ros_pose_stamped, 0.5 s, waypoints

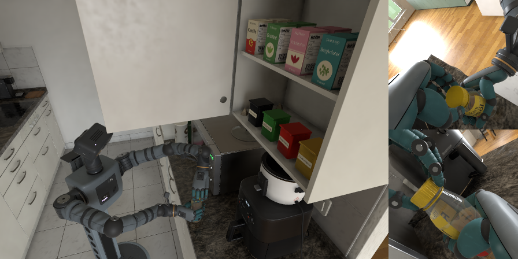R 551 217 83, 34 93 -13, 94 -35 0, 11, tips 15 28 122, 21 58 123, 4 49 123, -12 55 120, -28 70 109. L 540 186 168, 0 0 -100, -30 95 0, 30, tips 15 -25 124, 22 -72 126, 4 -69 126, -12 -63 122, -27 -65 110. Camera 929 -511 1025, -43 74 -51, 87 50 -1
right_pose: {position: {x: 0.5506, y: 0.2169, z: 0.0831}, orientation: {x: -0.619, y: -0.429, z: -0.539, w: 0.377}}
right_gripper: {position: 0.0106}
right_thumb: {thumb_x: 0.0153, thumb_y: 0.0282, thumb_z: 0.1215}
right_index: {index_x: 0.0209, index_y: 0.0580, index_z: 0.1231}
right_middle: {middle_x: 0.0043, middle_y: 0.0495, middle_z: 0.1233}
right_ring: {ring_x: -0.0121, ring_y: 0.0547, ring_z: 0.1201}
right_little: {little_x: -0.0277, little_y: 0.0702, little_z: 0.1088}
left_pose: {position: {x: 0.5396, y: 0.1856, z: 0.1682}, orientation: {x: -0.154, y: 0.988, z: -0.002, w: 0.000}}
left_gripper: {position: 0.0301}
left_thumb: {thumb_x: 0.0151, thumb_y: -0.0252, thumb_z: 0.1241}
left_index: {index_x: 0.0222, index_y: -0.0716, index_z: 0.1257}
left_middle: {middle_x: 0.0042, middle_y: -0.0690, middle_z: 0.1259}
left_ring: {ring_x: -0.0123, ring_y: -0.0629, ring_z: 0.1217}
left_little: {little_x: -0.0273, little_y: -0.0648, little_z: 0.1096}

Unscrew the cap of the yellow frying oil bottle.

right_pose: {position: {x: 0.5505, y: 0.2173, z: 0.0827}, orientation: {x: -0.620, y: -0.429, z: -0.538, w: 0.377}}
right_gripper: {position: 0.0000}
right_thumb: {thumb_x: 0.0168, thumb_y: 0.0643, thumb_z: 0.1067}
right_index: {index_x: 0.0201, index_y: 0.0421, index_z: 0.1177}
right_middle: {middle_x: 0.0045, middle_y: 0.0472, middle_z: 0.1221}
right_ring: {ring_x: -0.0116, ring_y: 0.0488, ring_z: 0.1177}
right_little: {little_x: -0.0278, little_y: 0.0672, little_z: 0.1086}
left_pose: {position: {x: 0.5387, y: 0.1859, z: 0.1683}, orientation: {x: -0.272, y: 0.962, z: 0.000, w: 0.000}}
left_gripper: {position: 0.0149}
left_thumb: {thumb_x: 0.0201, thumb_y: -0.0669, thumb_z: 0.1041}
left_index: {index_x: 0.0203, index_y: -0.0426, index_z: 0.1156}
left_middle: {middle_x: 0.0048, middle_y: -0.0520, middle_z: 0.1197}
left_ring: {ring_x: -0.0123, ring_y: -0.0627, ring_z: 0.1217}
left_little: {little_x: -0.0273, little_y: -0.0647, little_z: 0.1096}
